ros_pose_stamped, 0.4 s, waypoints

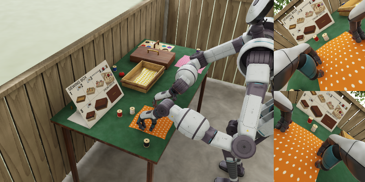R 581 318 21, 0 -1 -100, 100 0 0, 22, tips 21 35 154, 30 78 155, 6 79 155. L 586 523 21, 0 0 -100, -100 -1 0, 25, tips 21 -35 154, 30 -79 155, 6 -81 154. Base. Camera 119 1625 1158, 36 -73 -58, -89 -45 1
right_pose: {position: {x: 0.5815, y: 0.3183, z: 0.0213}, orientation: {x: 0.708, y: 0.706, z: -0.004, w: 0.004}}
right_gripper: {position: 0.0224}
right_thumb: {thumb_x: 0.0211, thumb_y: 0.0354, thumb_z: 0.1542}
right_index: {index_x: 0.0295, index_y: 0.0777, index_z: 0.1546}
right_middle: {middle_x: 0.0060, middle_y: 0.0786, middle_z: 0.1548}
left_pose: {position: {x: 0.5865, y: 0.5232, z: 0.0211}, orientation: {x: -0.709, y: 0.705, z: 0.000, w: 0.001}}
left_gripper: {position: 0.0248}
left_thumb: {thumb_x: 0.0214, thumb_y: -0.0348, thumb_z: 0.1539}
left_index: {index_x: 0.0296, index_y: -0.0794, index_z: 0.1546}
left_middle: {middle_x: 0.0061, middle_y: -0.0805, middle_z: 0.1541}
base: {forward: 0.0000, left: 0.0000, turn_left: 0.000}

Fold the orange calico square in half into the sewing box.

right_pose: {position: {x: 0.5834, y: 0.3182, z: 0.0168}, orientation: {x: 0.708, y: 0.706, z: -0.003, w: 0.007}}
right_gripper: {position: 0.0029}
right_thumb: {thumb_x: 0.0209, thumb_y: 0.0463, thumb_z: 0.1533}
right_index: {index_x: 0.0296, index_y: 0.0687, index_z: 0.1548}
right_middle: {middle_x: 0.0060, middle_y: 0.0688, middle_z: 0.1549}
left_pose: {position: {x: 0.5881, y: 0.5238, z: 0.0166}, orientation: {x: -0.709, y: 0.705, z: -0.001, w: 0.003}}
left_gripper: {position: 0.0106}
left_thumb: {thumb_x: 0.0213, thumb_y: -0.0427, thumb_z: 0.1532}
left_index: {index_x: 0.0296, index_y: -0.0711, index_z: 0.1547}
left_middle: {middle_x: 0.0061, middle_y: -0.0740, middle_z: 0.1551}
base: {forward: 0.0001, left: 0.0000, turn_left: 0.000}
